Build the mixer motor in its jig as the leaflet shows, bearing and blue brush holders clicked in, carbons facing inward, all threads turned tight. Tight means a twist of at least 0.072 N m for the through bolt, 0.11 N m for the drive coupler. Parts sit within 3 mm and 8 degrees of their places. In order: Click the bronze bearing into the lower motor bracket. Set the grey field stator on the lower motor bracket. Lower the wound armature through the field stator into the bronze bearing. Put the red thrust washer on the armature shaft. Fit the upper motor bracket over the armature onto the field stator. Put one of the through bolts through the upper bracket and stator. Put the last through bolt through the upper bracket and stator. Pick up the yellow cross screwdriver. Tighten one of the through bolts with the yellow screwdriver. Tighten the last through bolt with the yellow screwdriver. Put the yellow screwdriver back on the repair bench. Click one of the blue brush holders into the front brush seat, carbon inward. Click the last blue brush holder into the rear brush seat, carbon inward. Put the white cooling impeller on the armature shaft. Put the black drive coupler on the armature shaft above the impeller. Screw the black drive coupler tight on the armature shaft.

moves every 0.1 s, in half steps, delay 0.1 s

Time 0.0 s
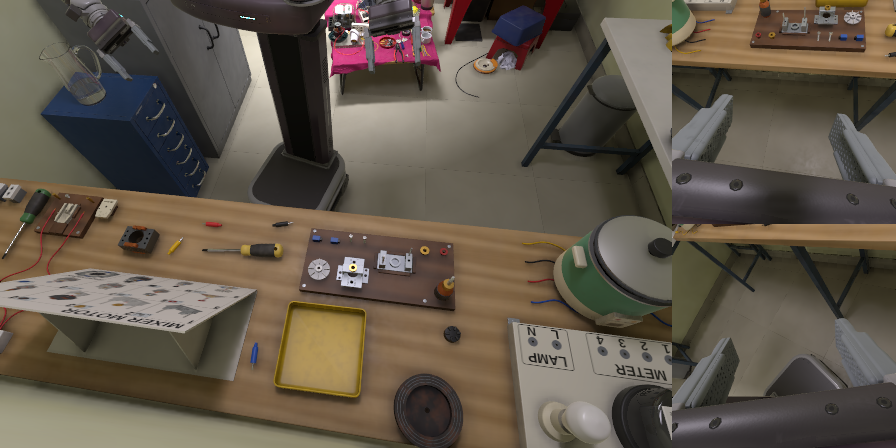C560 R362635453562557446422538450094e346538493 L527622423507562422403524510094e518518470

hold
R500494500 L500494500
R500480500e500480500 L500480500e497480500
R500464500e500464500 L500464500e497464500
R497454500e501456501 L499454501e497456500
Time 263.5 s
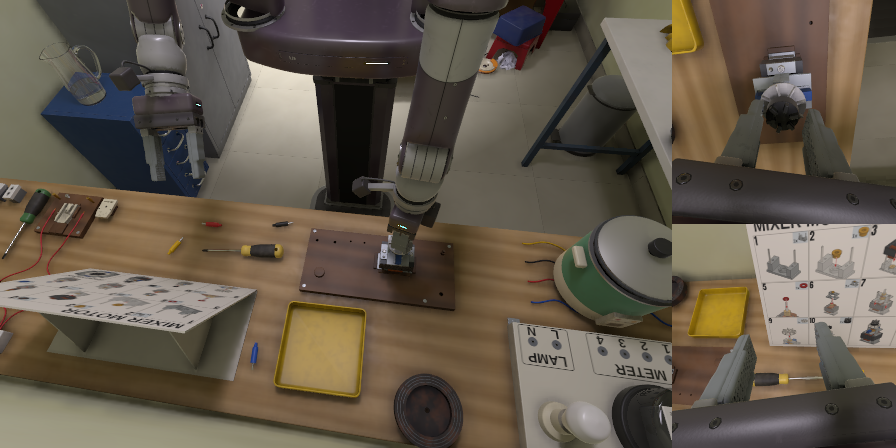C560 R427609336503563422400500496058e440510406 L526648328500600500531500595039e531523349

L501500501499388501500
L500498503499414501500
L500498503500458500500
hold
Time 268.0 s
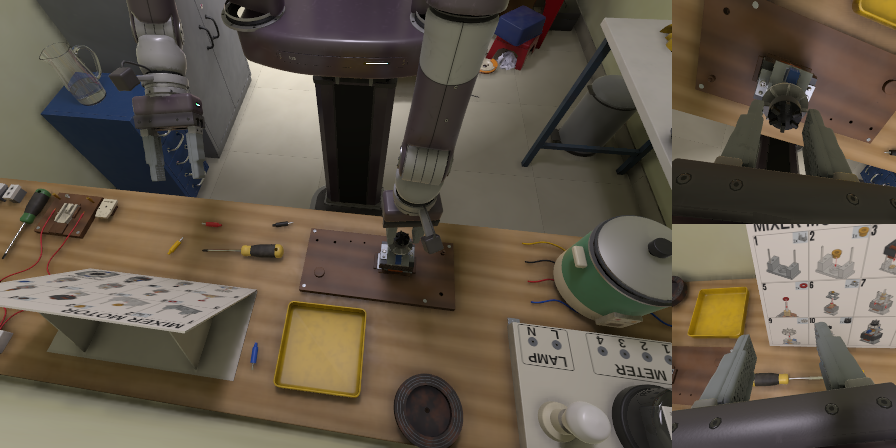C560 R427609336503563423400500496058e440510406 L526648328500600501400500498039e531524349

L500500503499492501500
L500498503499452501500
L501496501500410500500
Re500498500 L501498501500390500500e497498494
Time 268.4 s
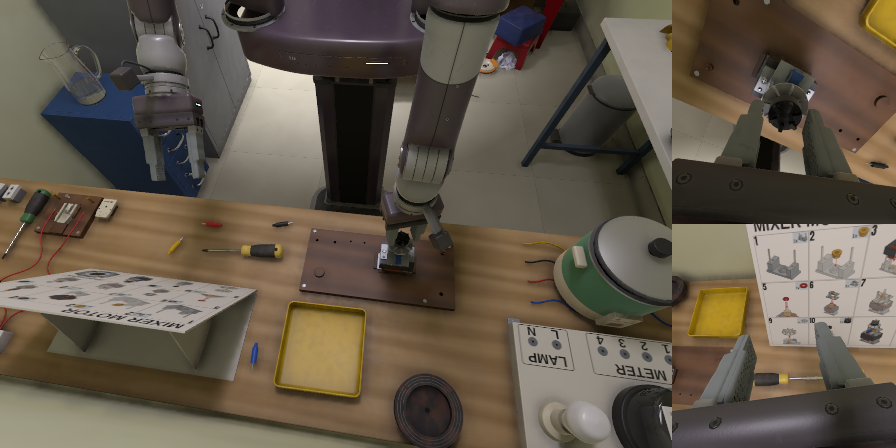C560 R427609336503563422400500496058e440510406 L526648328500600500407500463039e532524349

L501500501500386500500
L500500503501386501500
L500498503500388503500
L501498501499386501500
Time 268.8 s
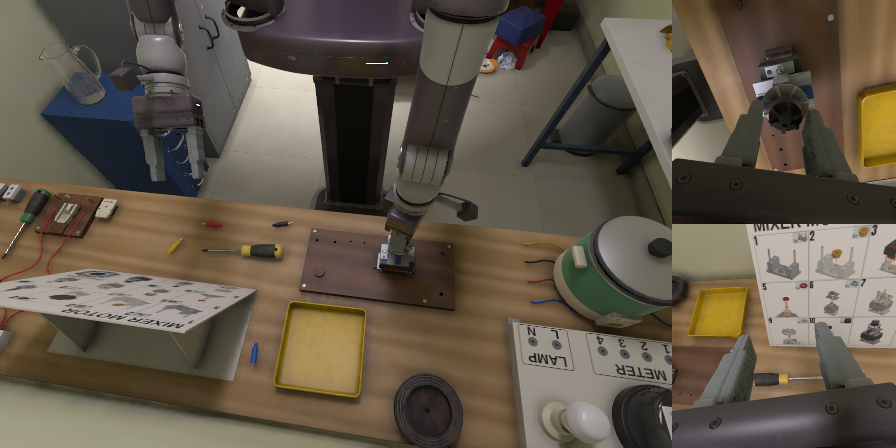C560 R427609336503563423400500496058e440510406 L526648328500600500468500405039e531524349

L501498501500386500500
L501498501501388501500
L501500501501386501500
L500500503501386501500
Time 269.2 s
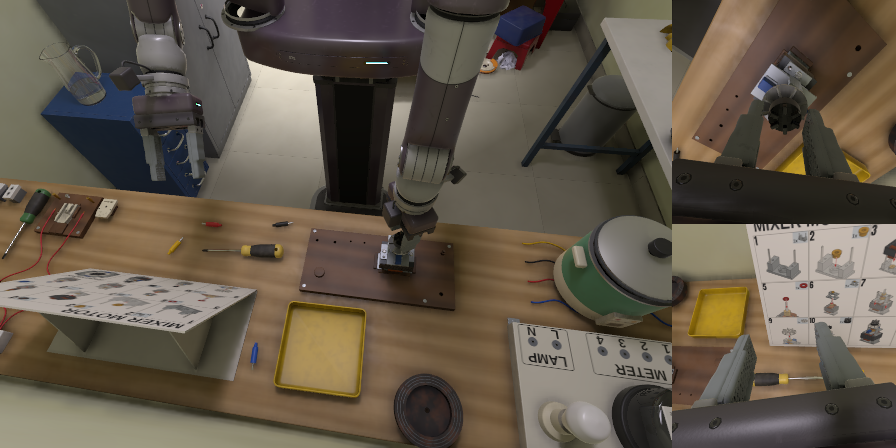C560 R427609336503563422400500496058e440510406 L526648328500600500553500415039e531524349

L500500503500386500500
L501498501500386500500
L501498501499386501500
L500498503499386501500
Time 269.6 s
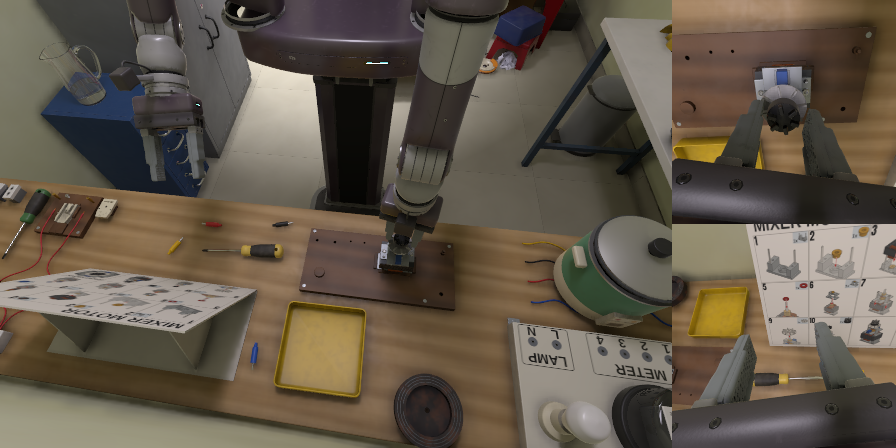C560 R427609336503563422400500496058e440510406 L526648328500600500597500475039e531524349

L500498503500386503500
L500498500500386503500
L501500501501388501500
L500500503501388501500
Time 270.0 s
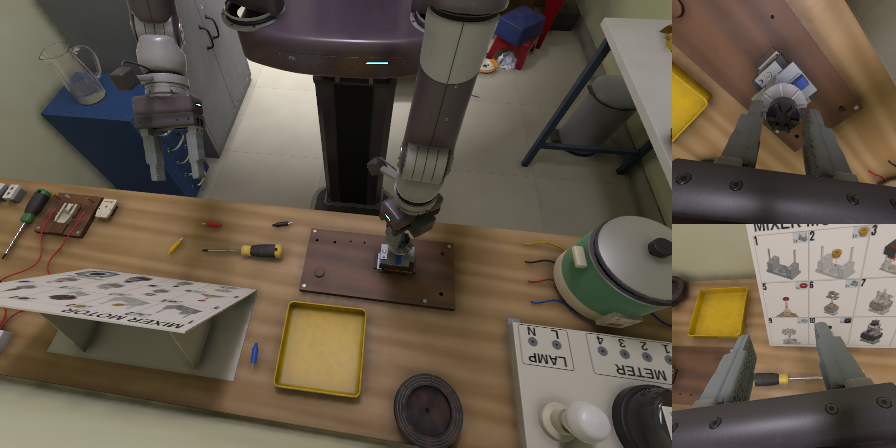C560 R427609336503563422400500496058e440510406 L526648328500600500581500558039e531524349

L501498501499386501500
L501498501499386501500
L500498503501386501500
L500498503501386501500
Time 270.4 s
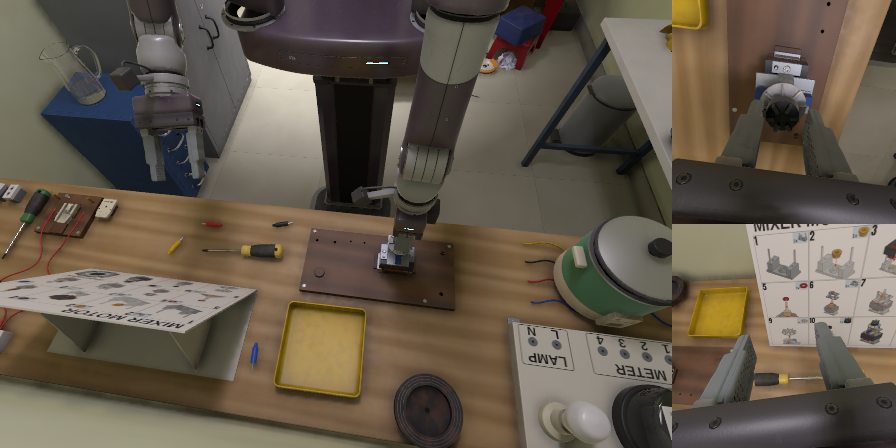C560 R427609336503563422400500496058e440510406 L526648328500600500497500600039e532524349

L501498501500394500500
L501498501500436500500
L500498500499478501500
hold
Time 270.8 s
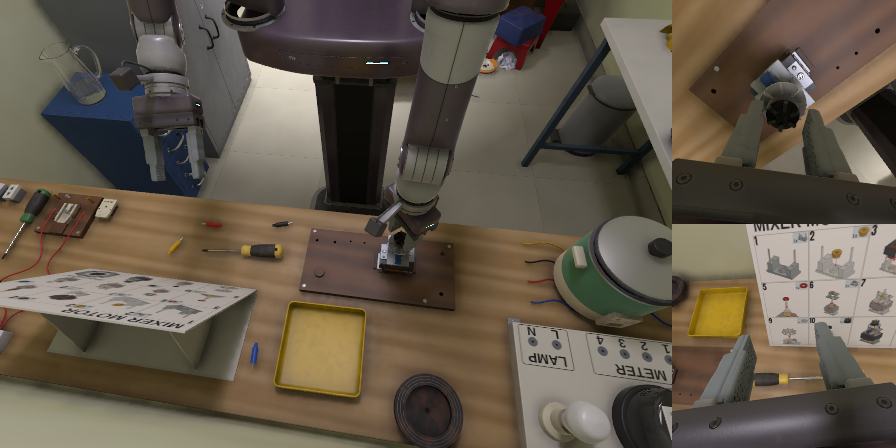C560 R427609336503563422400500496058e440510406 L526648328500600501449499586039e531524349

hold
L500500503500502500460
hold
hold
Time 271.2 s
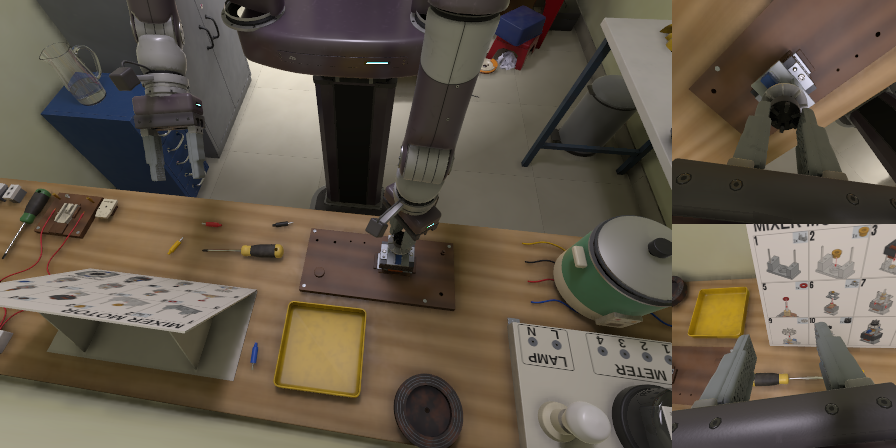C560 R427609336503563422400500496058e440510406 L526648328500600500449500586027e532524349

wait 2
L501504501
L503508503500508500500
L503508503499548499500
Re499500501 L501508501500590497500e496506490
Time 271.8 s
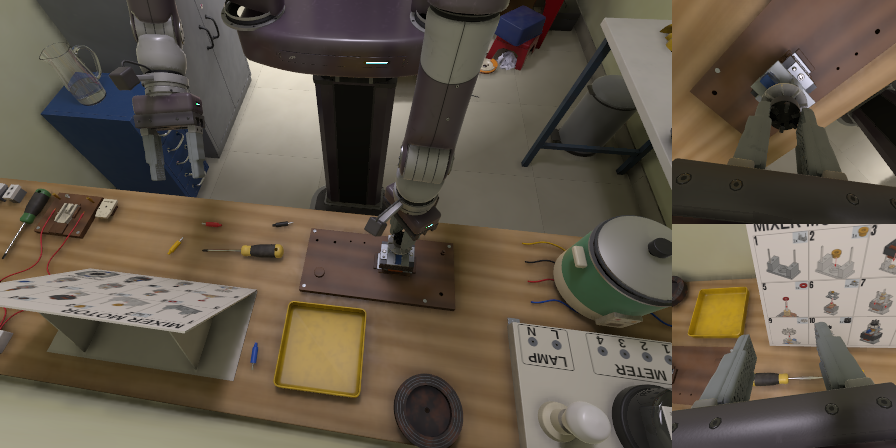C560 R427609336503563422400500496058e440510406 L526648328500600500455500589027e532524349

L501508501500610497500
L503508503499614499500
L501508504499614499500
L501508504499614499500
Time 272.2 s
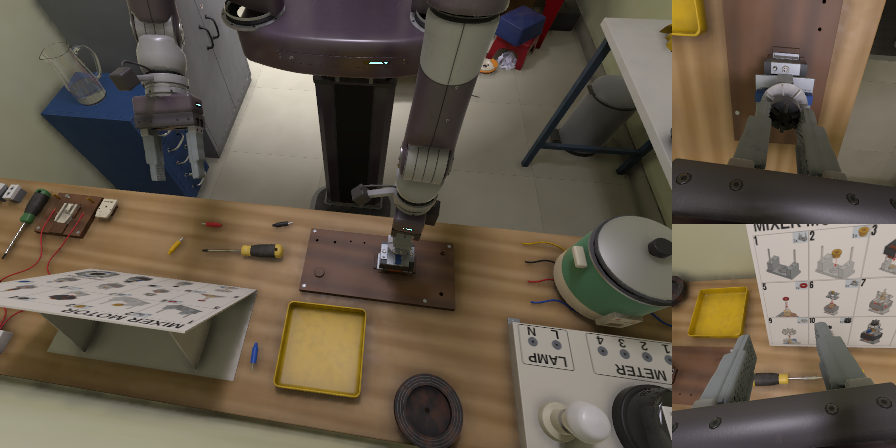C560 R427609336503563422400500496058e440510406 L526648328500600500535500594027e531524348

L501508504499614499500
L501510504499614499500
L501510504499614499500
L501508504501614499500
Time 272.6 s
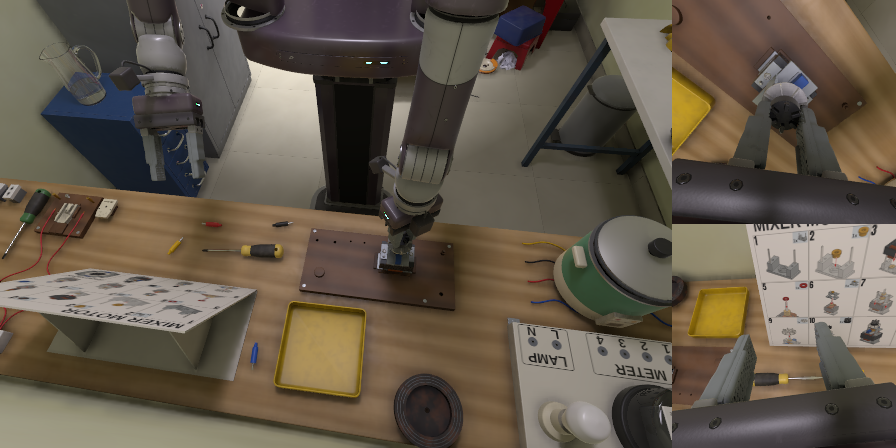C560 R427609336503563422400500496058e440510406 L526648328500600499594500534027e531524348

L501508504501614499500
L501508504500614500500
L501510504499614499500
L501510504499616499500
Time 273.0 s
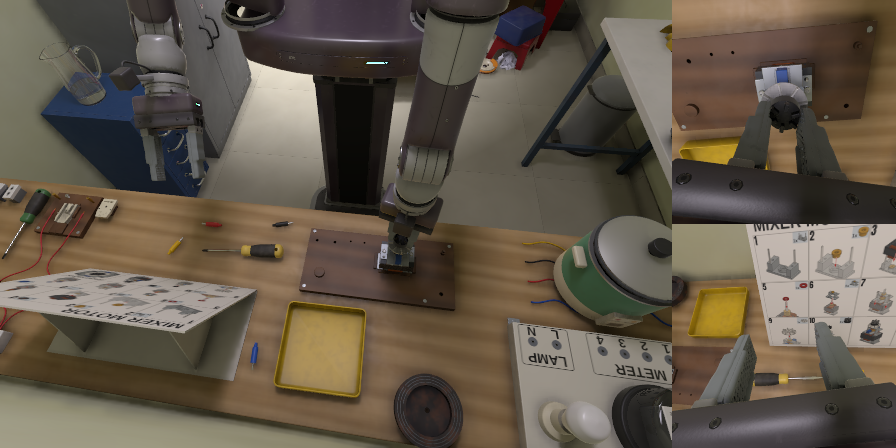C560 R427609336503563422400500496058e440510406 L526648328500600500587500451027e531524348

L504508504500616497500
L504510504500614497500
L503510503500614497500
L503510503499614499500
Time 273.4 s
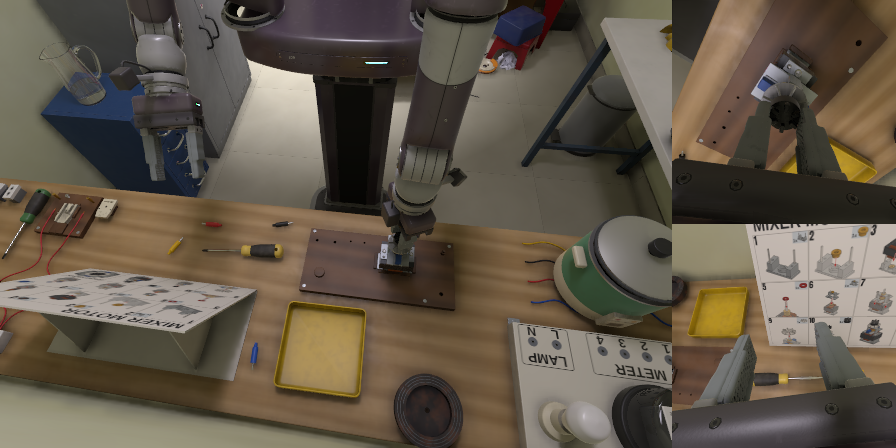C560 R427609336503563422400500496058e440510406 L525648328500600500507500400027e531524349

L503510503500614500500
L504510501499614499500
L503510503499614499500
L503510503499614499500
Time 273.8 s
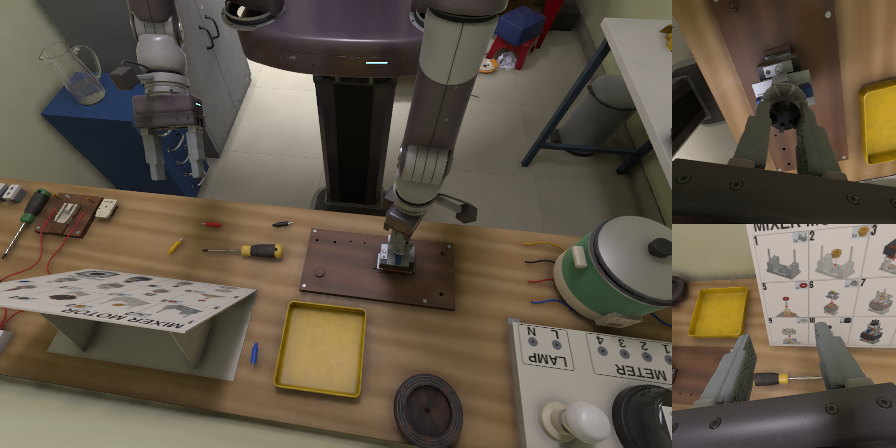C560 R427609336503563422400500496058e440510406 L526648328500600500437500423027e531524349

L503510503499614499500
L501508501500606500500
L501504501500566500500
L501502501500524500500
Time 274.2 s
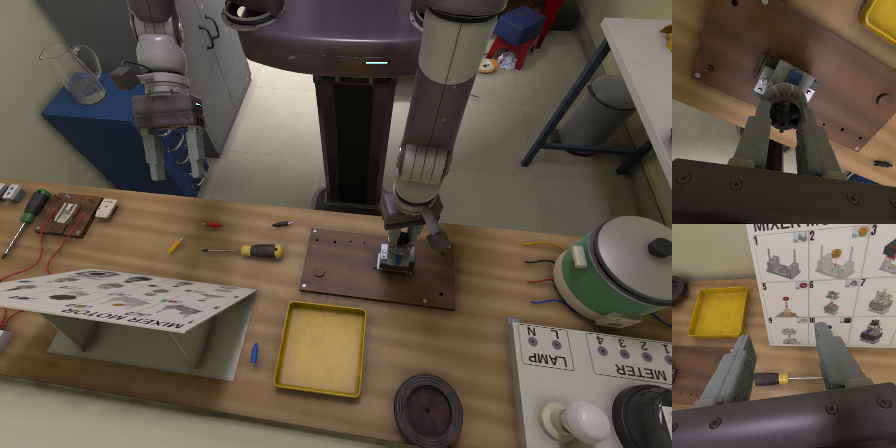C560 R427609336503563422400500496058e440510406 L526648328500600500400500493027e531524349

L501500501
hold
hold
L501500501500500500512
hold
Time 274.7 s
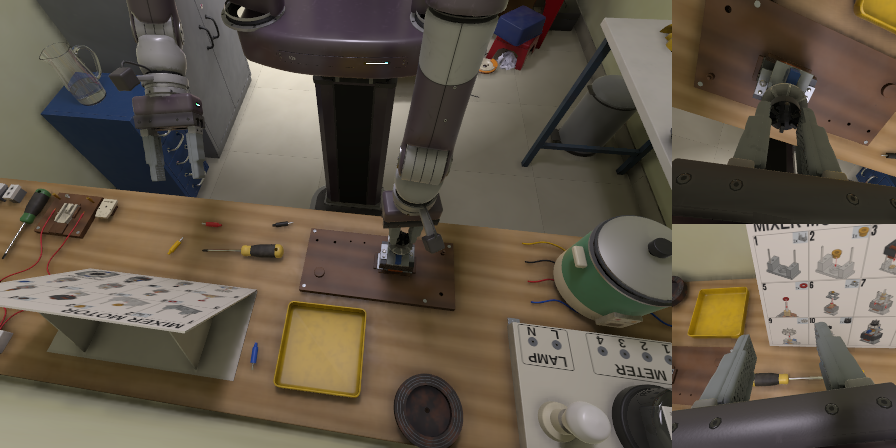C560 R427609336503563422400500496058e440510406 L526648328500600500400500495027e531524349

hold
hold
L500498503499474501500
L500498503499428501500
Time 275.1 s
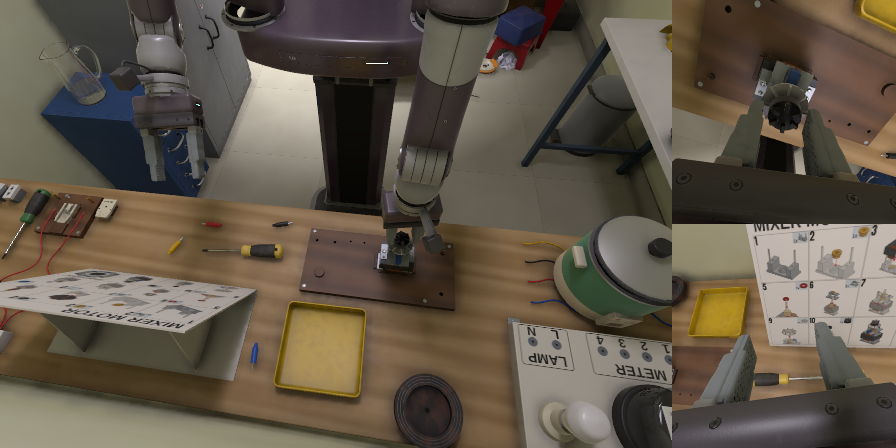C560 R427609336503563422400500496058e440510406 L526648328500600501400500495039e531524349

L501498501500398500500
L501498501500388500500
Re501500499 L501498501501386501500e499498493
L501498501500386503500
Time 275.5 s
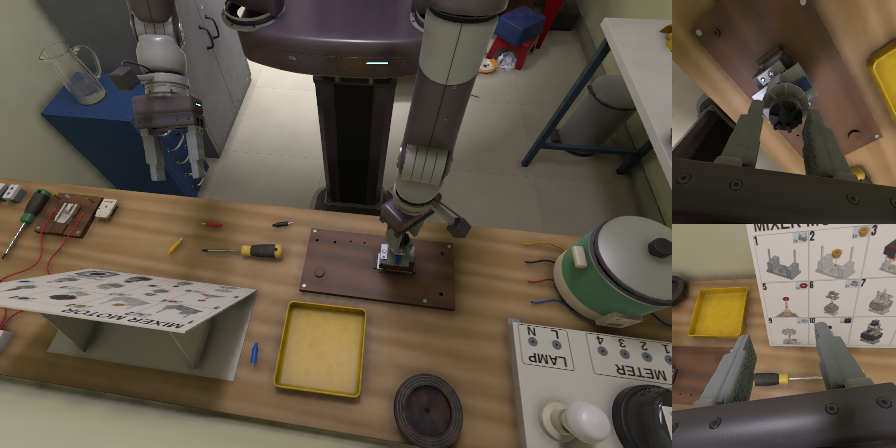C560 R427609336503563422400500496058e440510406 L526648328500600500426500433039e531524349

L501500501500386500500
L500500503500386500500
L500500503500386503500
L501498501500386503500
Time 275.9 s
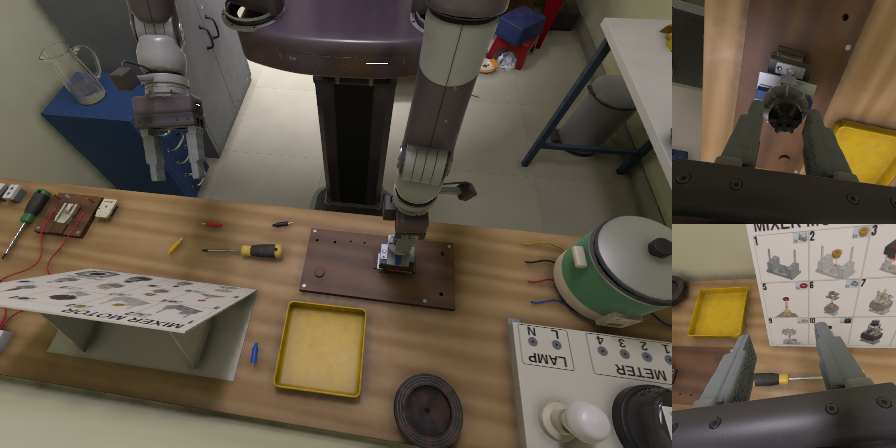C560 R427609336503563422400500496058e440510406 L526648328500600500515500401039e531524348

L501498501500388500500
L500498503500388500500
L500498503501386501500
L501498501500386503500
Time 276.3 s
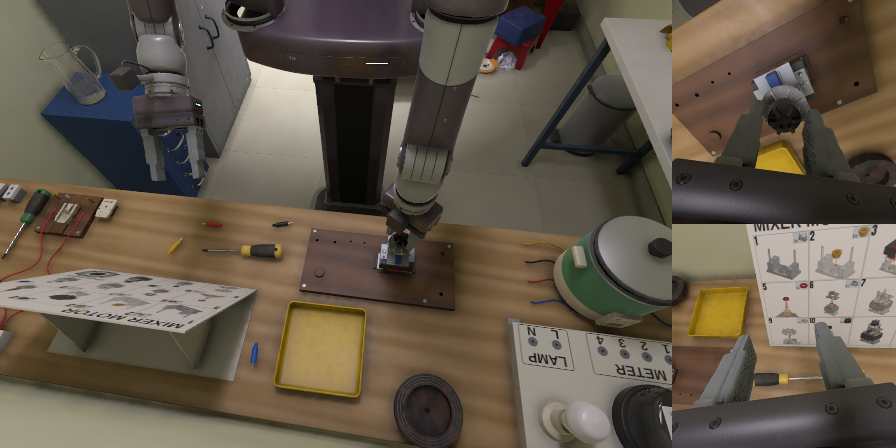C560 R427609336503563422400500496058e440510406 L526648328500600500585500447039e531524348

L501500501499386501500
L501500501501388501500
L501498501501386501500
L500498503499386501500
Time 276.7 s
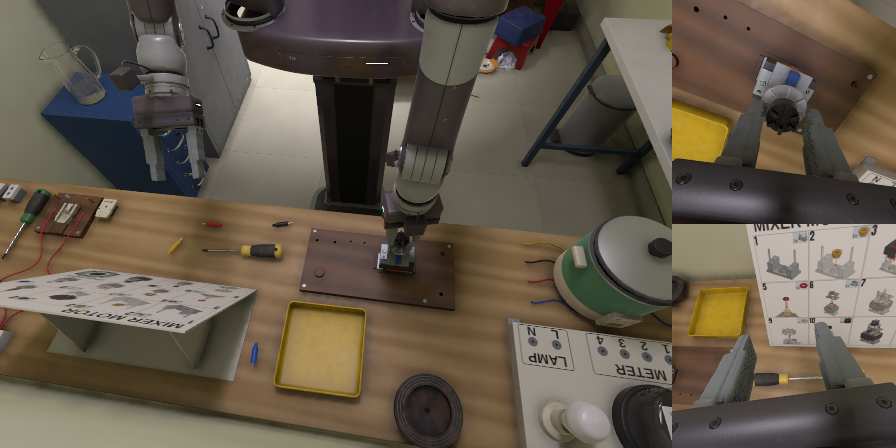C560 R427609336503563422400500496058e440510406 L526648328500600500595500531039e531524348

L499498501499388501500
L500500503501386501500
L501500501501386501500
L501498501499388501500
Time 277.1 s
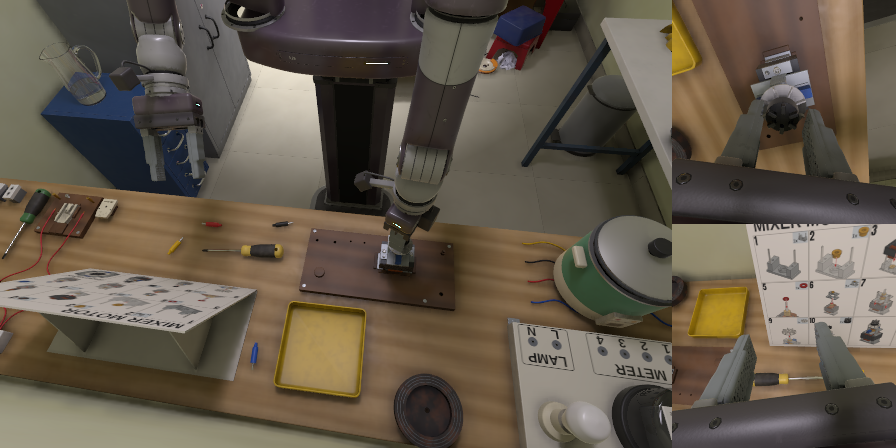C560 R427609336503563422400500496058e440510406 L526648328500600500537500593039e531524349

L501498501499386501500
L500498503501386501500
L501498501500412500500
L501498501500458500500
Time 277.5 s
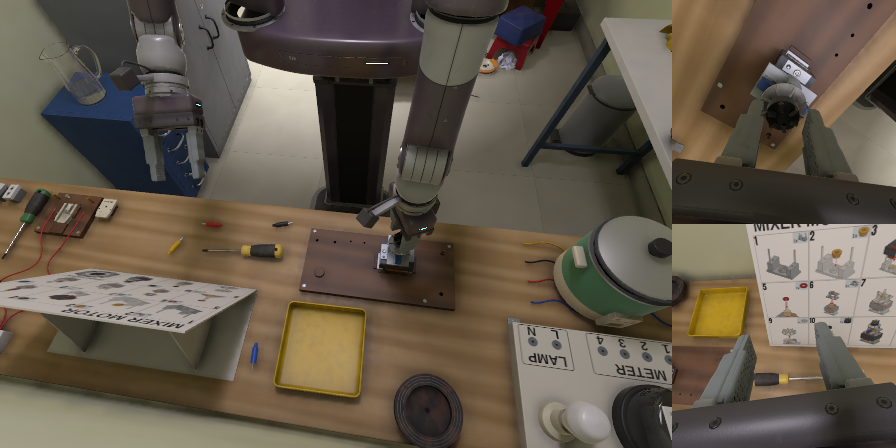C560 R427609336503563422400500496058e440510406 L526648328500600501455500589039e531524349

hold
hold
L500500503499502501460
hold
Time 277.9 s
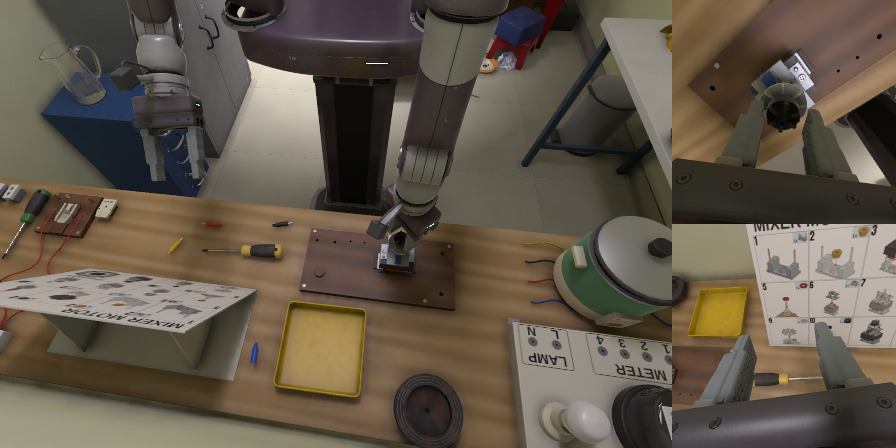C560 R427609336503563422400500496058e440510406 L526648328500600500446500584039e531524349

L501498501
hold
hold
L500504503
L501508504499508499500
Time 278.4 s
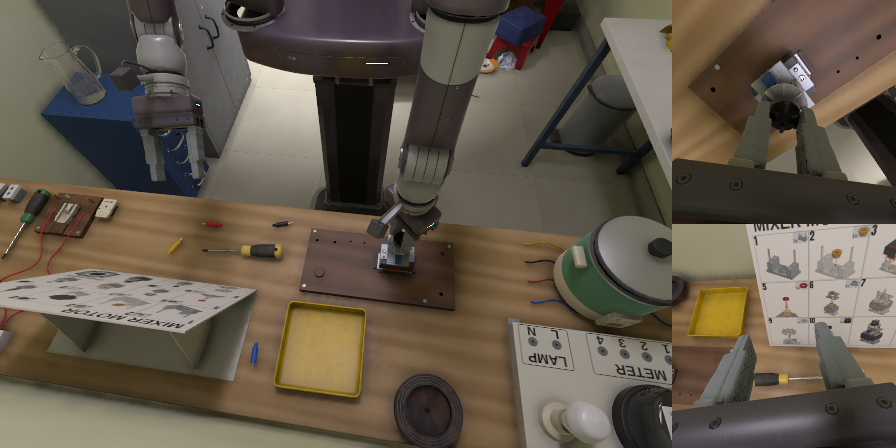C560 R427609336503563422400500496058e440510406 L526648328500600500446500584027e531524349

L503510503499548499500
L501510501501592499500
L501510501500612497500
L503510503499616499500
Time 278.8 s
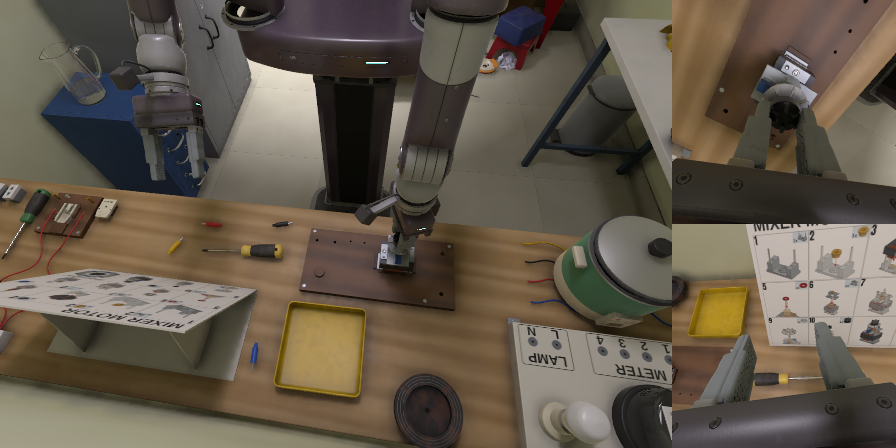C560 R427609336503563422400500496058e440510406 L526648328500600500490500600027e531524349

L503510503499614499500
L501510504500616497500
L501510504500616497500
L501510504501616499500
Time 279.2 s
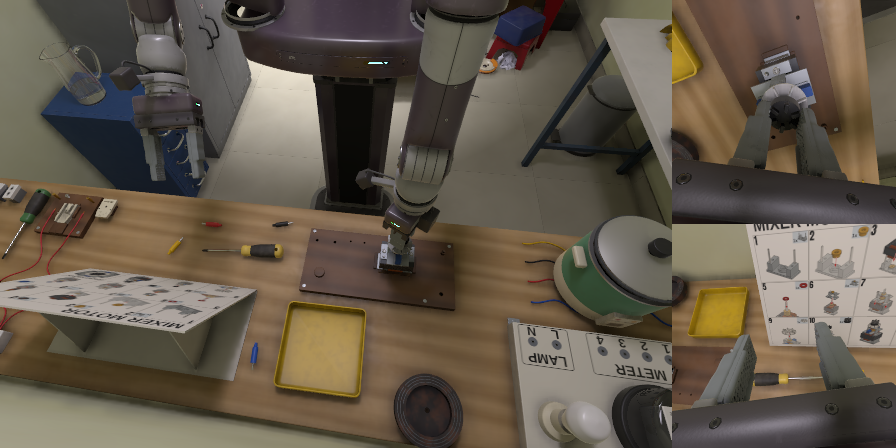C560 R427609336503563422400500496058e440510406 L526648328500600500578500563027e531524349

Re499500501 L501510504501616499500e497506489
L501510504499616499500
L501510504499616499500
L501510504501616499500
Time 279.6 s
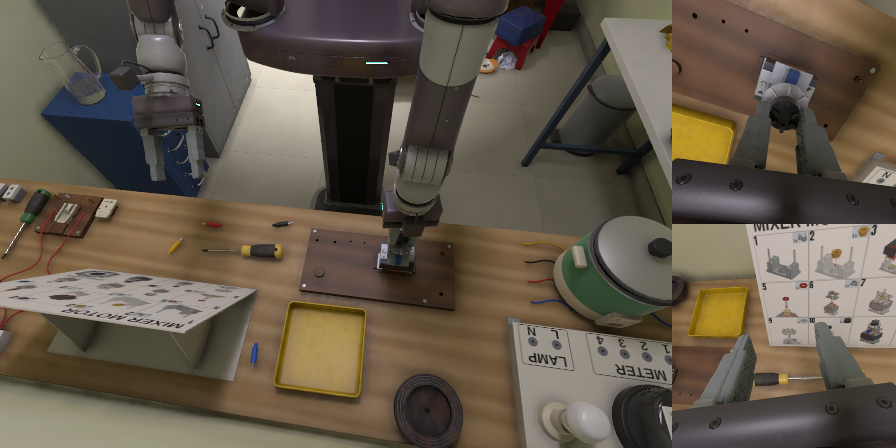C560 R427609336503563422400500496058e440510406 L526648328500600500600500492027e531524348

L504510504501616499500
L504510504499616499500
L504510504500616497500
L503510503500616497500
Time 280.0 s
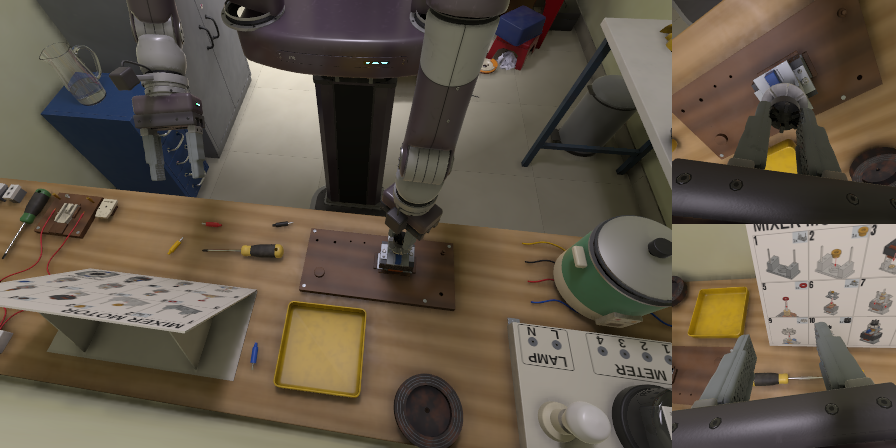C560 R427609336503563422400500496058e440510406 L526648328499600500548501412027e531524348

L503510503500616497500
L503510503499616499500
L503510503499616499500
L503510503499614499500
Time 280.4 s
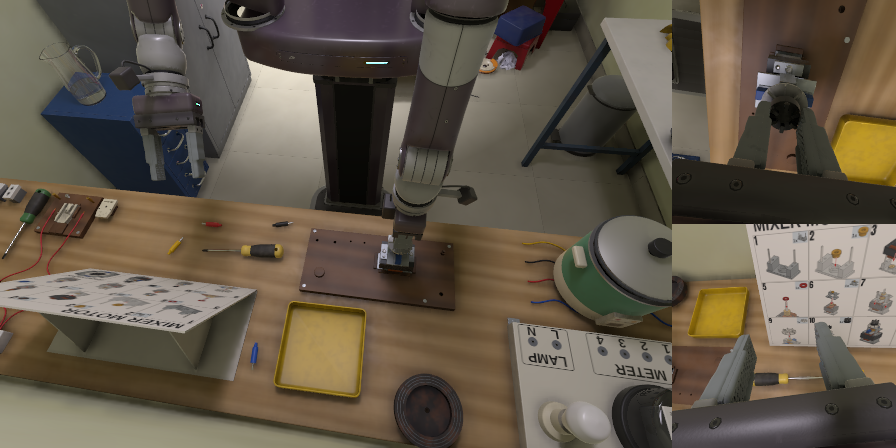C560 R427609336503563422400500496058e440510406 L526648328500600501463500407027e531525348

L503510503499616499500
L504510501499616499500
L504510501499616499500
L501508501499606499500
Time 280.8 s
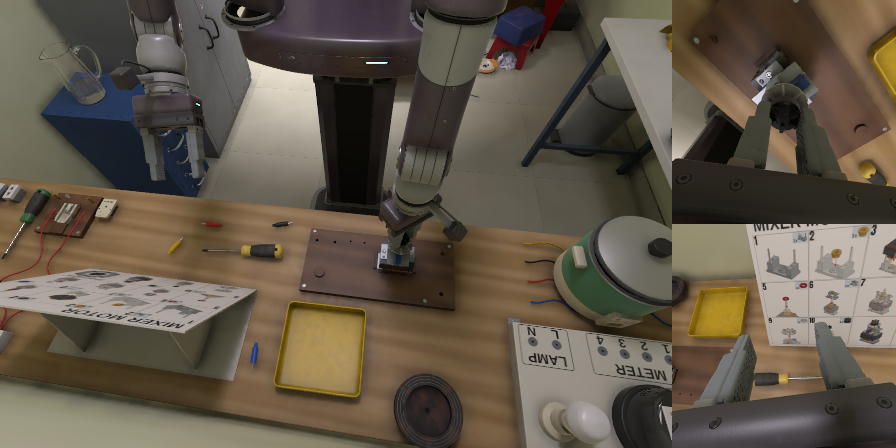C560 R427609336503563422400500496058e440510406 L526648328500600500405500469027e531525348

L501506501500566500500
L501502501500524500500
hold
L501500501
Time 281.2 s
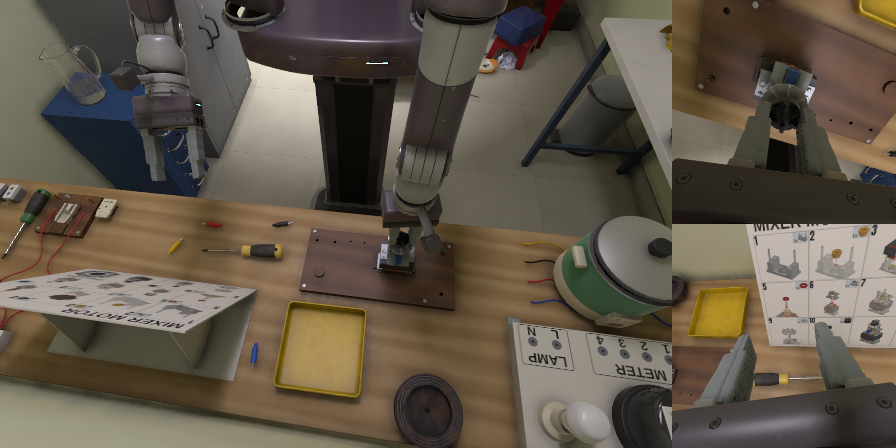C560 R427609336503563422400500496058e440510406 L526648328500600500400500498027e531524349

hold
hold
hold
L501500501500500500512
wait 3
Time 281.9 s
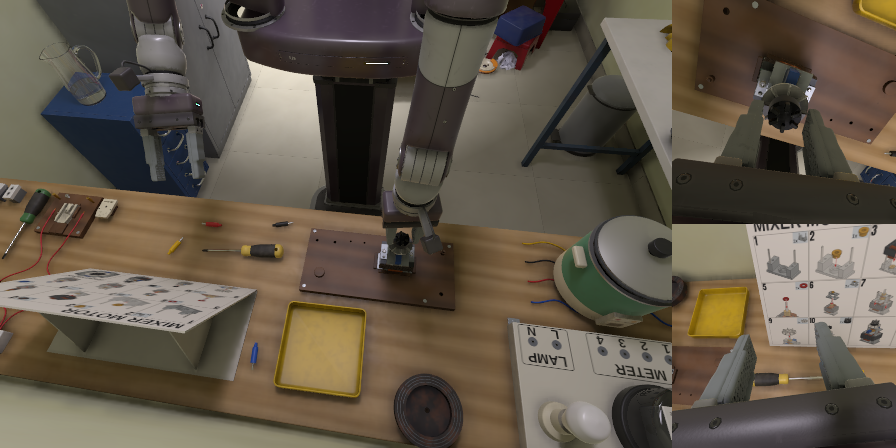C560 R427609336503563423400500496058e440510406 L526649328500600501400500498039e531525348

L500498503499492501500
L500498503499454501500
L501498501500412500500
L501498501500394500500
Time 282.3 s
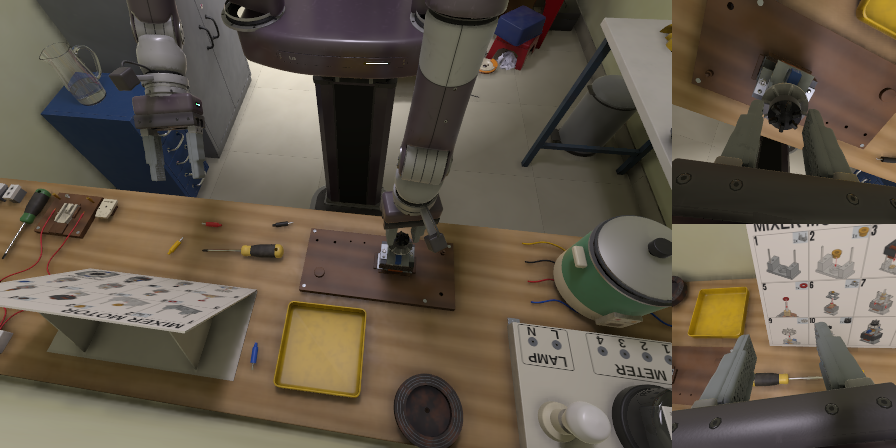C560 R427609336503563422400500496058e440510406 L526649328500600500404500474039e531524349

L501498501500392500500
L501498501501392501500
L500500503500390503500
L500500503499392501500
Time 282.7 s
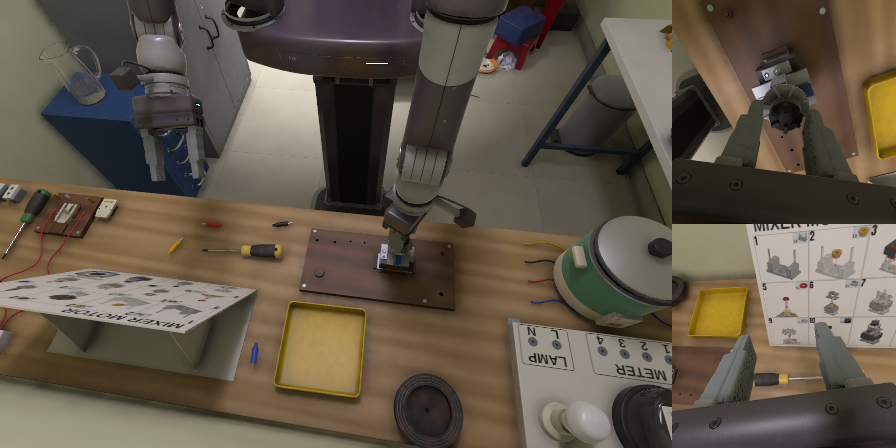C560 R427609336503563422400500496058e440510406 L526648328500600501455501411039e531524349

L501498501500392500500
L501498501501392501500
L501498501501392501500
L500498500500390500500
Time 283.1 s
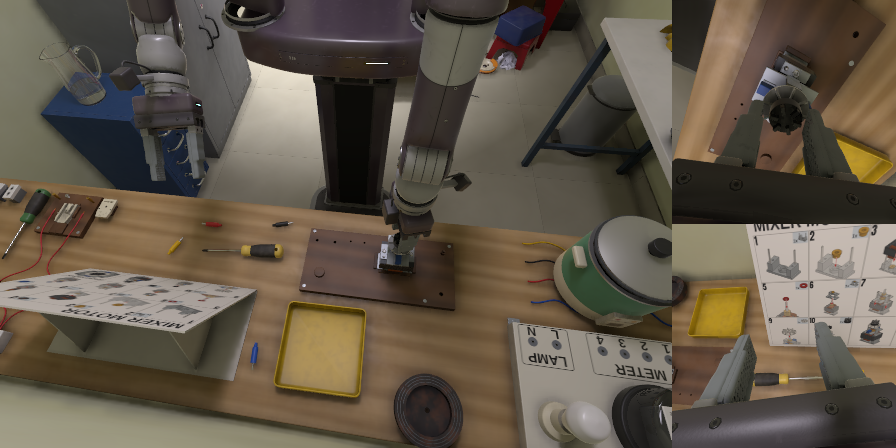C560 R427609336503563422400500496058e440510406 L526649328500600501536501407039e532524349

L500498500500390500500
Re501500499 L500500503499390501500e499498493
L500500503499392501500
L501500501501392501500
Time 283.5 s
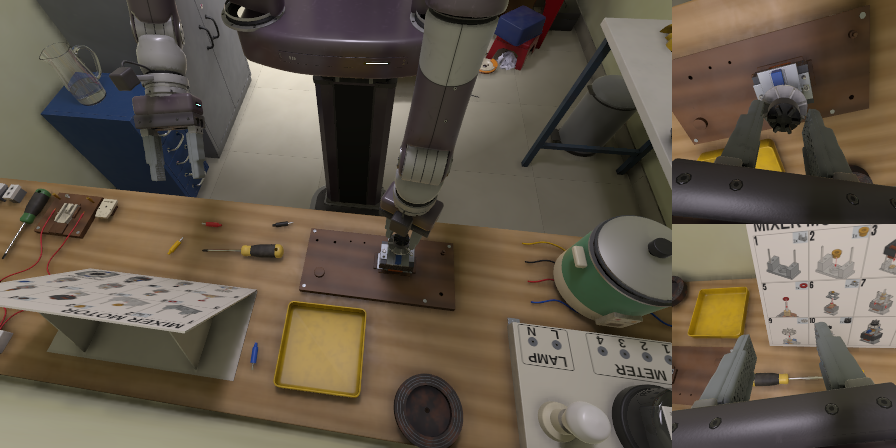C560 R427609336503563422400500496058e440510406 L526649328500600500594500465039e531524348

L501498501500392503500
L500498503500392503500
L500498503501390501500
L501498501500392500500
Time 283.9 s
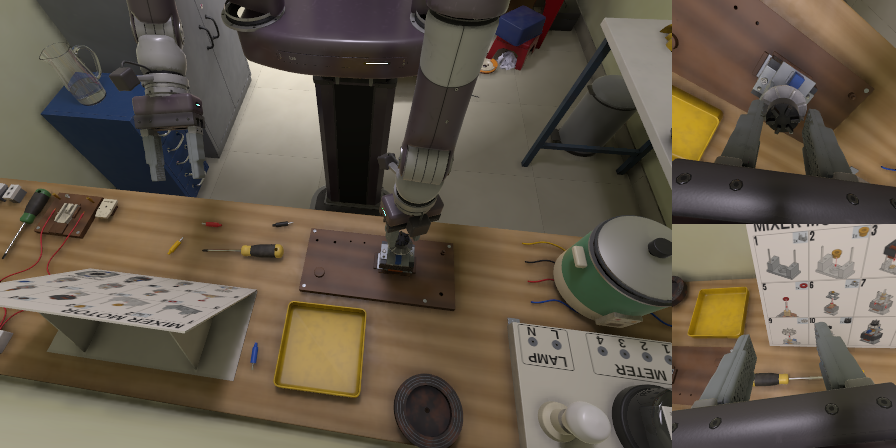C560 R427609336503563422400500496058e440510406 L526649328499600500593500536039e531524348

L501500501500400500500
L500500503499438501500
L500498503499478501500
hold
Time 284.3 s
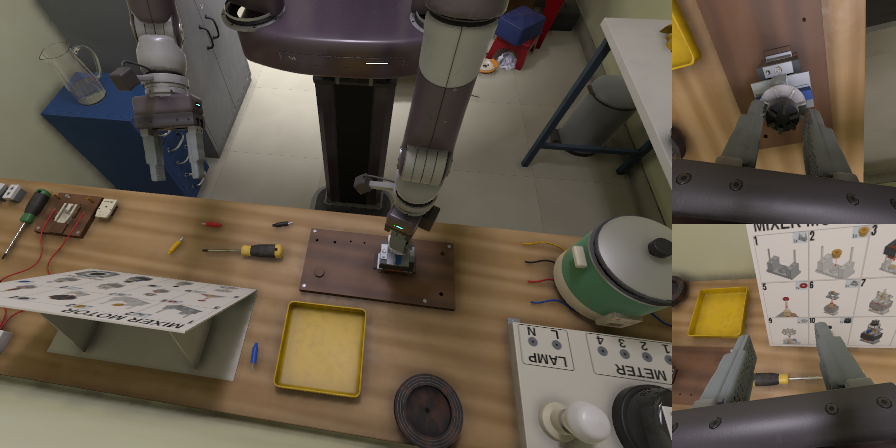C560 R427609336503563422400500496058e440510406 L526649328500600500549500587039e531524348

L501498501
L501498501500502500460
hold
L501500501
